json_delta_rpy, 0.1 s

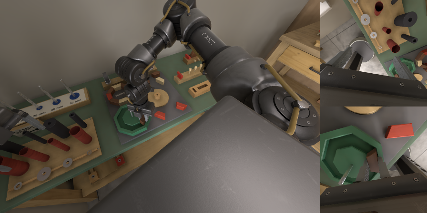R 403 -183 918, 0 0 -100, -83 -56 0, 24. L 440 180 1110, 0 0 -100, 61 -80 0, 110. Camera 106 -46 1463, 45 -37 -82, -64 -77 0

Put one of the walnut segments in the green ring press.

{"right": {"position": {"x": -0.5, "y": 0.0, "z": -0.4}, "grip": 0.33}}
